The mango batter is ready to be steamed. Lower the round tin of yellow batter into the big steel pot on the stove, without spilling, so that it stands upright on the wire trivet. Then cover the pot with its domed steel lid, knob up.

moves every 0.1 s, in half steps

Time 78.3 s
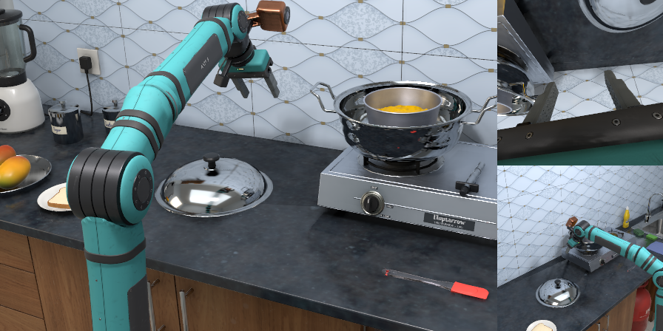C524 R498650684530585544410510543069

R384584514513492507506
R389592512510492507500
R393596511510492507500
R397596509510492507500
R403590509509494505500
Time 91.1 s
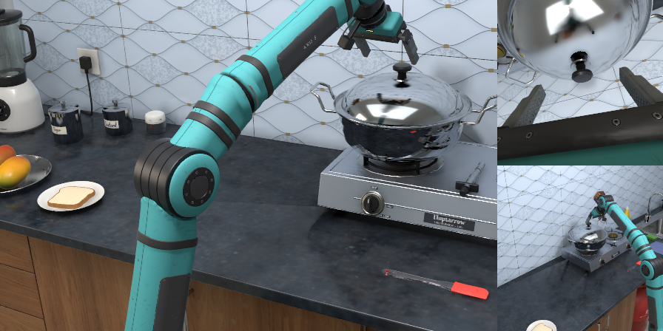C524 R571623659538581545423500564110

R430470419
R443480432
R461486454
R478492474
hold
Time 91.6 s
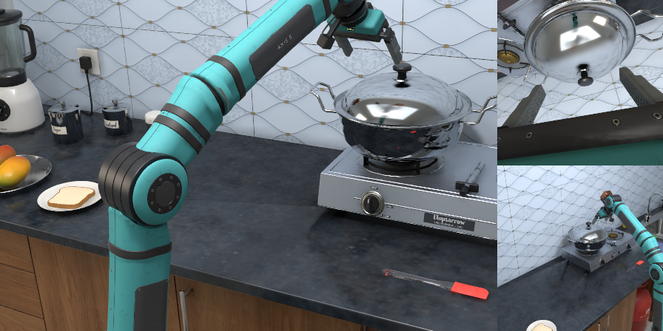C524 R560618647538581545423500564110

hold
hold
hold
hold
hold
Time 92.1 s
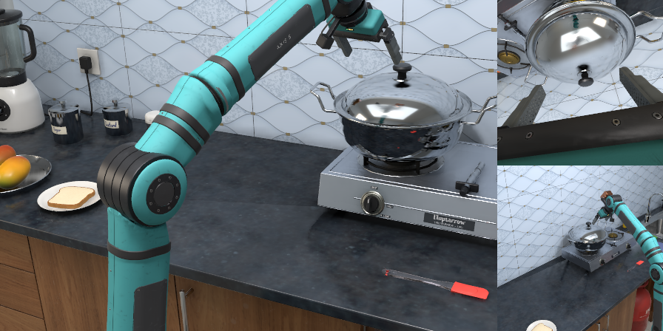C524 R560618646538581545423500564110

R497498497
hold
hold
hold
hold
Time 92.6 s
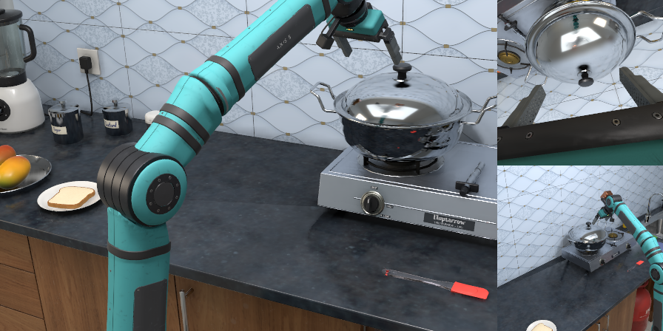C524 R560619646538581545423500564110

done
